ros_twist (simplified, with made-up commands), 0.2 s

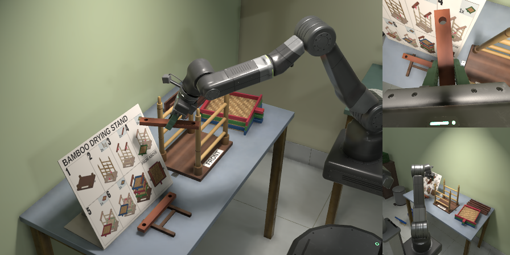R 641 441 298, 44 17 -88, 35 -94 0, 27. Base. Camera -87 1632 1253, 39 -72 -57, -88 -47 -1

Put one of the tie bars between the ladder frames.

twist: {linear: {x: 0.054, y: -0.191, z: 0.079}, angular: {x: -0.01, y: 0.00, z: -0.74}}
gripper: {position: 0.000}
cmd_vel: {linear: {x: 0.000, y: 0.000}, angular: {z: 0.00}}
